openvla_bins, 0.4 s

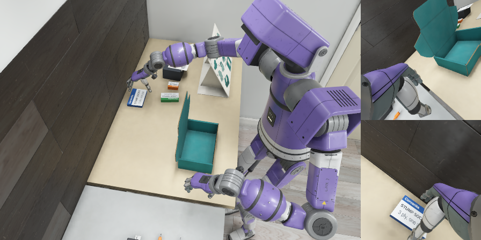R -221 -166 1547, -1 65 76, -99 -9 7, 96, tips 15 -10 124, 21 102 125, 4 104 125, -12 104 121. L 80 273 1098, -2 65 76, 84 42 -34, 62, tips 15 -8 125, 21 -85 126, 4 -86 125, -13 -86 122. Base. Camera 1147, 1 -65 -76

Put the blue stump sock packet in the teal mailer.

111 144 152 128 130 129 255 128 126 127 128 130 127 128 130 128 128 131 128 128 128 128 128 128 128 165 128 128 128 128 128 128 128 128 128 128 128 128 128 128 128
